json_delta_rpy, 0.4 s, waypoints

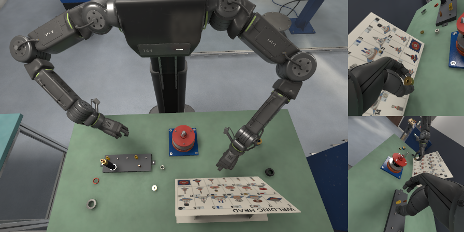R 343 -222 203, 0 0 -100, 26 97 0, 44, tips 12 11 104, 20 67 105, 5 68 105, -8 33 55, -18 33 50. L 475 242 107, -1 0 -100, -77 64 1, 18, tips 12 -22 104, 20 -52 105, 5 -53 105, -9 -36 47, -18 -35 43. Base. Camera 651 36 936, -46 -1 -89, 2 100 -2

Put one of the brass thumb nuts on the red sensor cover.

{"right": {"position": {"x": 0.2, "y": -0.3, "z": -0.2}, "grip": 0.56, "thumb": {"thumb_x": 0.1, "thumb_y": -0.3, "thumb_z": 0.0}, "index": {"index_x": 0.0, "index_y": -0.2, "index_z": 0.0}, "middle": {"middle_x": 0.0, "middle_y": -0.3, "middle_z": 0.0}, "ring": {"ring_x": 0.0, "ring_y": 0.0, "ring_z": 0.1}, "little": {"little_x": 0.5, "little_y": 0.1, "little_z": -0.7}}, "left": {"position": {"x": -42.7, "y": -99.1, "z": 36.2}, "rotation": {"roll": -0.1, "pitch": -0.2, "yaw": 0.1}, "grip": 0.03, "thumb": {"thumb_x": 0.9, "thumb_y": -12.7, "thumb_z": -2.8}, "index": {"index_x": -1.0, "index_y": 7.1, "index_z": -2.1}, "middle": {"middle_x": 0.0, "middle_y": 4.1, "middle_z": -1.4}, "ring": {"ring_x": -0.2, "ring_y": -0.2, "ring_z": -0.1}, "little": {"little_x": 0.3, "little_y": 0.0, "little_z": -0.1}}, "base": {"forward": 0.1, "left": -0.2, "turn_left": 0.0}}
